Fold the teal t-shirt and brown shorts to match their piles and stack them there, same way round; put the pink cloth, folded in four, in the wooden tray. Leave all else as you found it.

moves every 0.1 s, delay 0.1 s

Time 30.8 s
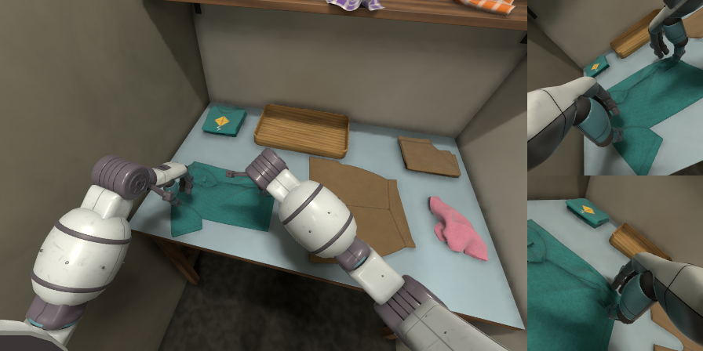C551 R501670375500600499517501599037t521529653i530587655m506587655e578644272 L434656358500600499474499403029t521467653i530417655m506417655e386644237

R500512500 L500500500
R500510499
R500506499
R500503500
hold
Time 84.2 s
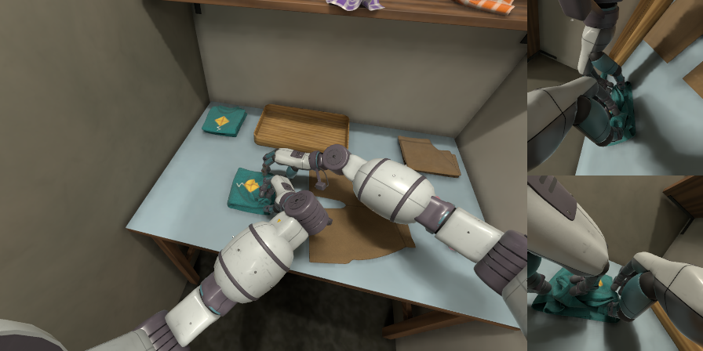C551 R507669388456589512423456547028t521534653i530582655m506582654e620613284 L502669361453587516504520402028t521466653i530418655m506417655e440656259

R498498500500500496500e503489509 L498499501499499497500
R496497500499499495500e503486512 L496499501498499496500
R496498500499499495500e501486512 L496499501498499495500
R495498500499499494500 L496499501498499494500
R495497500499499493500 L496498502498498493500
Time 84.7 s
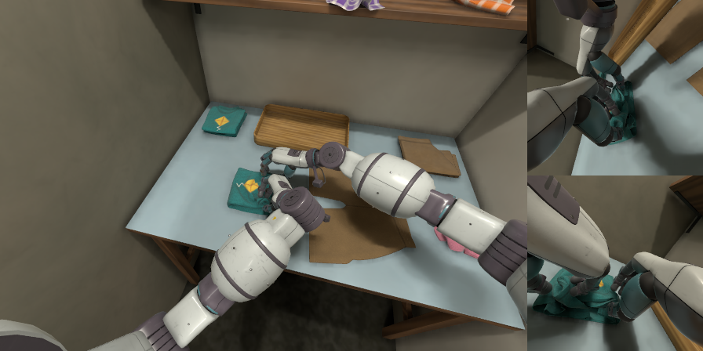C551 R506668388462592510420461547028t521534653i530582655m506582654e621608288 L501669361458590513506517402028t521466653i530418655m506417655e440656258

R494498499499499492500 L496500501498498493500
R494499500499499491500 L496500501498498493500e498501498
R494497500499499491500 L497499501497498493500
R494498500499499491500 L497499501495498492500
R494499499499499490500 L497500501494497492500
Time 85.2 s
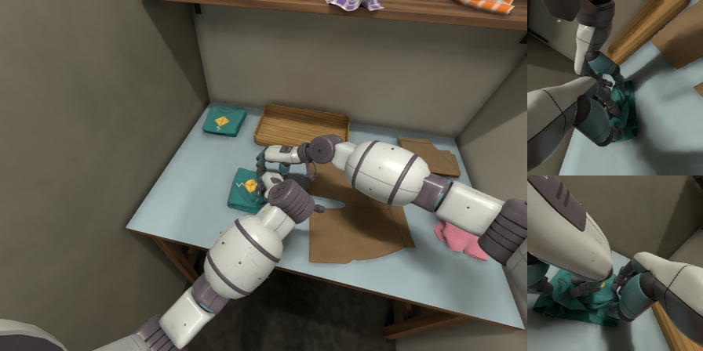C551 R504668388477597508414476546028t521534653i530582655m506582654e619600297 L500669361471595507512511401028t521466653i530418655m506417655e440657256

R494499499498499489500 L497500501494497493500
R494500500497498489500 L498500501494497493500
R494502499496498490500 L497500501494497492500
R494504499495498490500 L497500500494497492500
R494505499495498489500e483489519 L500500497494497494500
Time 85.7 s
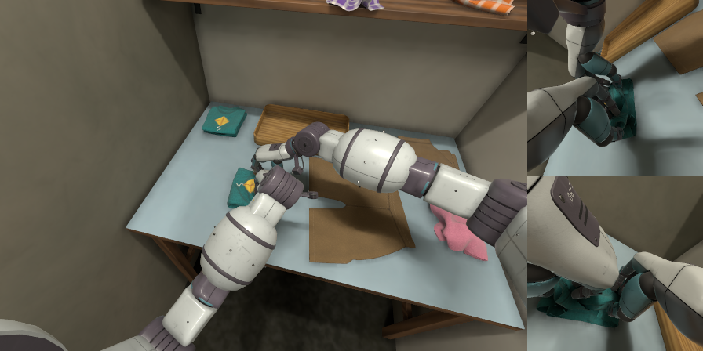C551 R502668387495600502410495544028t521534653i530582655m506582654e613595305 L499669361484599494518497402028t521466653i530418655m506417655e444657256

R495504499496499490500e484488518 L508500491
R499503498496499491500e488491513 L514502484499500499500
R509502495 L518502478
R519501493 L520501477
R528501492500500500500 L520500479
